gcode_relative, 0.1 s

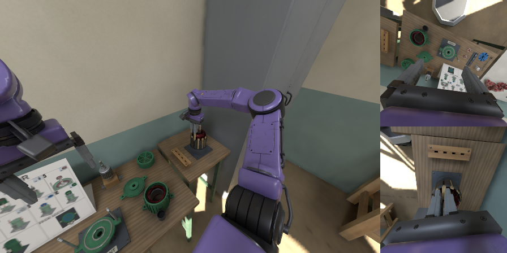R 466 -554 204, 0 1 -100, 100 5 0, 11. L 424 -19 417, 0 0 -100, 0 100 0, 94. Base. Camera 105 -68 669, 51 -63 -58, -78 -63 0

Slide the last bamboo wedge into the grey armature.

T1 G91 G1 X0.2 Y-0.1 Z-10.6 A0.0 B0.0 C0.0 S0.0
